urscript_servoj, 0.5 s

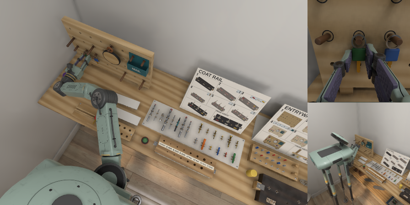R joints -30 105 -127 78 -152 94 121, 765 522 147, 100 2 0, 2 -100 0, 27. Torso joints 607. Base. Camera 278 -110 1100, 39 11 -92, 43 -90 7
servoj([-0.5198, 1.8370, -2.2202, 1.3671, -2.6514, 1.6380, 2.1166])
rq_move(197)
set_torso([0.607])
set_base([0.000, 0.000, 0.0000])

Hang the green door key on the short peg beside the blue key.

rq_move(161)
